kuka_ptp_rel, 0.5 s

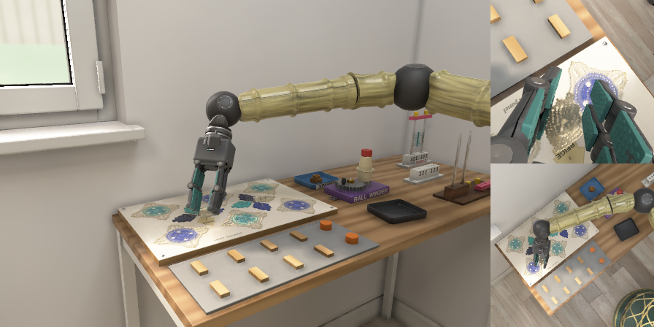R joints 100 31 76 77 132 68 -68, 864 -29 87, -14 55 -83, 97 25 0, 35. Torso joints 511. Base. Camera 388 571 390, 51 -82 -27, -85 -53 0

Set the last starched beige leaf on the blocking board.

PTP_REL {A1 -2.53, A2 -4.81, A3 2.40, A4 -11.17, A5 1.13, A6 15.94, A7 -21.84}
GRIP(31.0)
